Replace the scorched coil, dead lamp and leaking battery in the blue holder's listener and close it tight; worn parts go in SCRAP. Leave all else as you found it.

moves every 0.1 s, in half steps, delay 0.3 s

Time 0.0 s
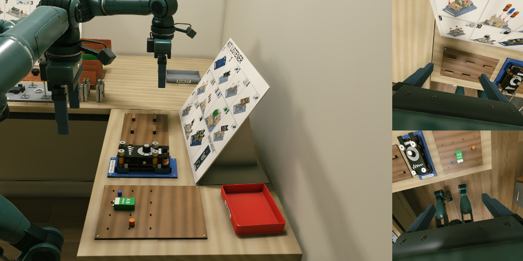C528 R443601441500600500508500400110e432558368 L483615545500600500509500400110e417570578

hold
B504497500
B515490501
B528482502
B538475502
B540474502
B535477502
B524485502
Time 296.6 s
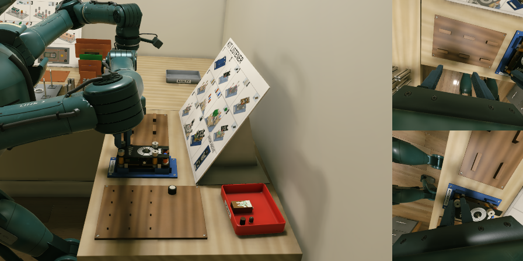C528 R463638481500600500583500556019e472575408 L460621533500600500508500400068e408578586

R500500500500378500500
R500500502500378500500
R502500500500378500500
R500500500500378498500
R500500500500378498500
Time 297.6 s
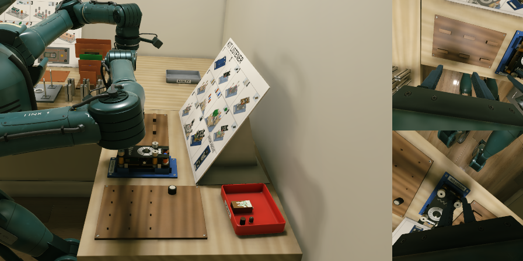C528 R463637482501600500412501548021e473582407 L460621533500600500508500400068e408578586

R500500500500378500500
R500500500500380500500
R500500500500378500500
R500500500500378500500
R500500500500380500500
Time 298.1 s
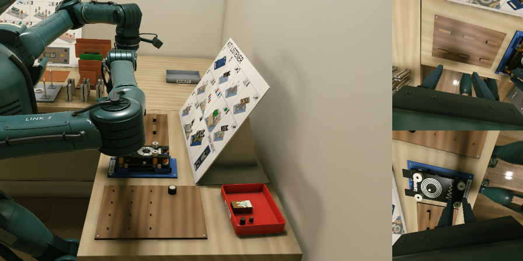C528 R463637482500600500419500442021e474585407 L460621533500600500508500400068e408578586

R500500500500378500500
R500500500500378500500
R500500500500378500500
R500500500500378500500
R500500500500382500500
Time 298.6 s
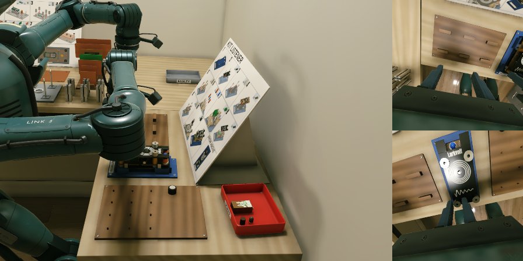C528 R463637482500600500516500401021e474587407 L460621533500600500508500400068e408578586

R500502500500402500500
R500502500500438500490
R500500500500512500500
R500500500500580500500
R498500500500614500500
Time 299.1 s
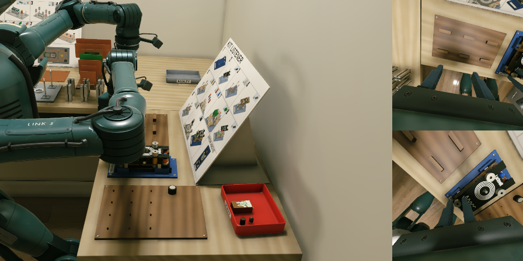C528 R463637482499600500594500465021e474589408 L460621533500600500508500400068e408578586

R498500500500622500500
R500500500500622500495
R500500500500624500500
R500500500500624500500e500488496
R500500500500622502500
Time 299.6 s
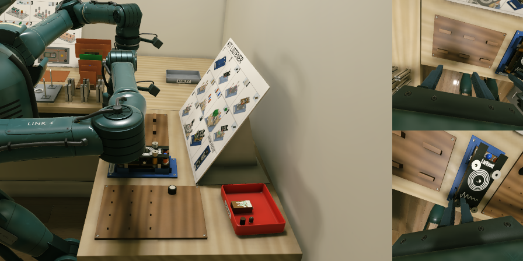C528 R463638482500600500556500417014e474588408 L460621533500600500508500400068e408578586

R500500500500620502500
R500500500500622500500
R500500498500622500500
R500500498500622500500
R500500498498622500500
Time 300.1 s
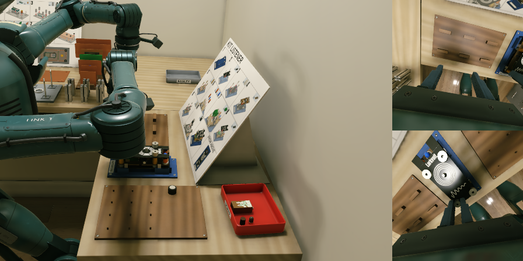C528 R463638482499600501450500414014e474586407 L460621533500600500508500400068e408578586

R500500498498620502500
R498500498500620502500
R498500498500622500500e498484498
R498500498498622500500
R498500498498622502500
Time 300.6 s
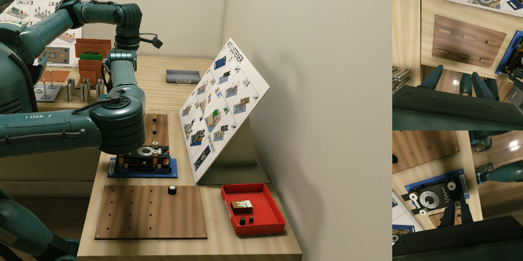C528 R463638482500600501400500508014e474584407 L460621533500600500508500400068e408578586

R498500498500622502500
R496500498500622500500
R496500498500622500500
R496500500500620502500
R496500500500620502500
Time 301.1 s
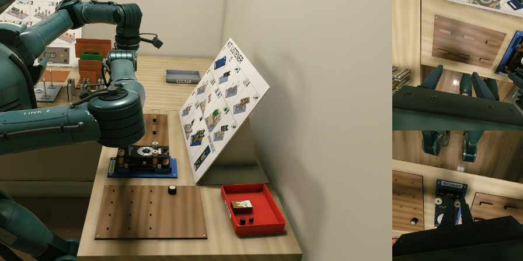C528 R463638482501600500453500588014e473580407 L460621533500600500508500400068e408578586

R496500500500618502500
R496500500500598502500
R496498500500570502500
R498498500500538502500
hold
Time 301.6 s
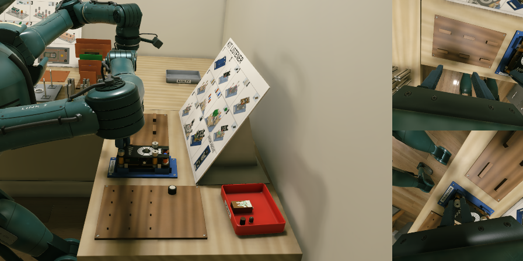C528 R463638482501600500567500574014e472577407 L460621533500600500508500400068e408578586

hold
R498498502500450500510
R498498502500400500507
R498500500500380500500
R500502500500378500500
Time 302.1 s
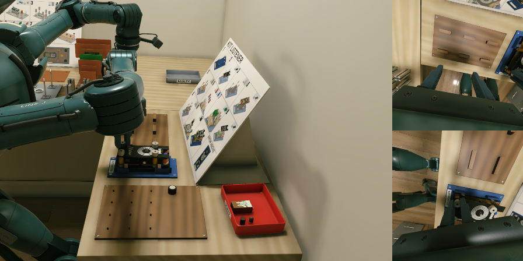C528 R463638481500600500587500549014e472575408 L460621533500600500508500400068e408578586

R500500500500378500500
R500500500500378500500
R500500500500378500500
R500500500500380500500
R500500500500378498500
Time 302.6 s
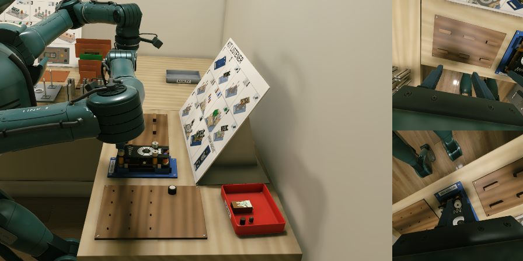C528 R463638482500600500504500600021e473579408 L460621533500600500508500400068e408578586

R500500500502378498500
R500500500500378500500
R500500500500378500500
R500500500500378500500
R500500500500378500500
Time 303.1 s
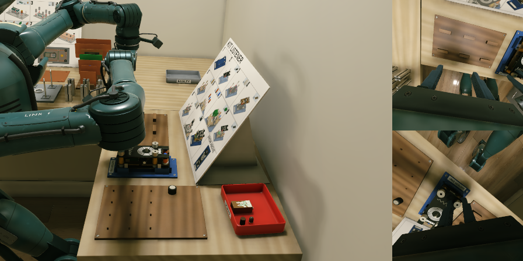C528 R463638482501600500412500548021e473583407 L460621533500600500508500400068e408578586

R500500500500380500500
R500500500500378500500
R500500500500378500500
R500500500500380500500
R500500500500378500500
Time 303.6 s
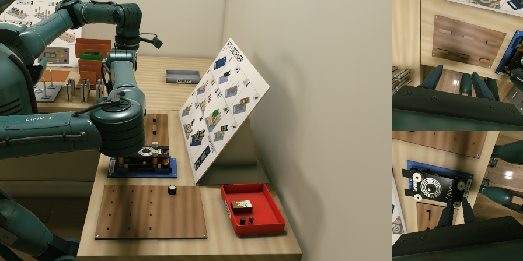C528 R463638482500600500419500442021e474585407 L460621533500600500508500400068e408578586

R500500500500378500500
R500500500500378500500
R500500500500378500500
R500500500500378500500
R500500500500382500500
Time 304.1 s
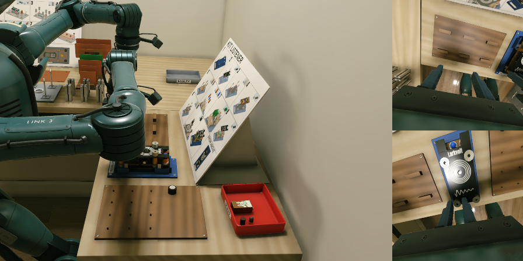C528 R463638482499600500517500401021e474587408 L460621533500600500508500400068e408578586

R500500500500402500500
R500500500500430500500
R500502500500462500500
hold
hold
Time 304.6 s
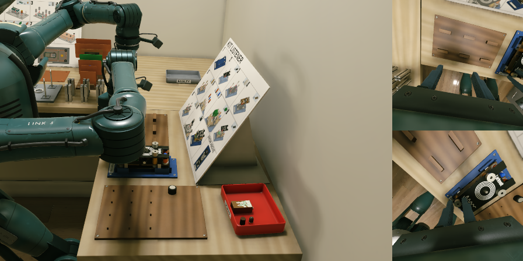C528 R463637482500600499591500458021e474589408 L460621533500600500508500400068e408578586

hold
R500500500500546500479
R500498500500592500500
R500498500500610500500
R498498500500610500500
